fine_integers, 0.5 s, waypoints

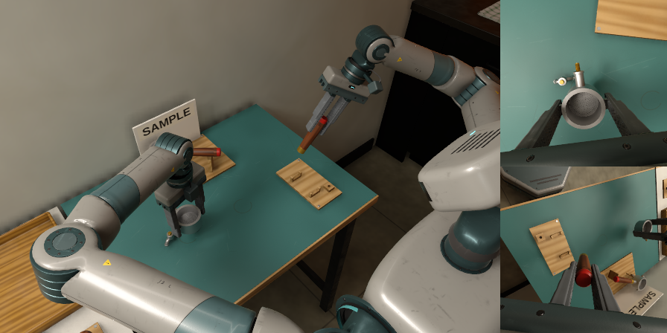R 547 -232 231, 19 43 -88, 44 77 47, 27. L 620 153 76, 0 0 -100, 24 -97 0, 82. Base. Camera -2 429 971, 54 -43 -72, -63 -77 -2
54699,-23227,23121,7509,28759,7259,2680,61990,15289,7619,31168,3724,-29,8162,0,0,0

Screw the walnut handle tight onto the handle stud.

54688,-23241,23160,7509,28754,7274,39,61980,15550,7723,30998,4910,83,7156,-3,8,-2
